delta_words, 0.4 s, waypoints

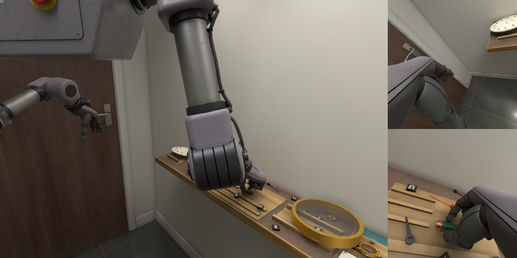R 207 451 727, -7 98 18, 92 -1 40, 7, tips 14 31 124, 22 62 125, 5 44 68, -11 41 60, -27 37 56. L -429 266 856, 0 100 0, -11 0 -99, 96, tips 15 12 123, 26 -105 124, 5 -106 125, -16 -106 122, -40 -102 103. Base. Camera 466, 0 28 96, 100 0 0

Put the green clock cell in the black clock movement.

R left 1 down 1 away 1 tipnear 10 open 1t500500500i500499500m500500500r500500500l500500500 L right 0 B501500500
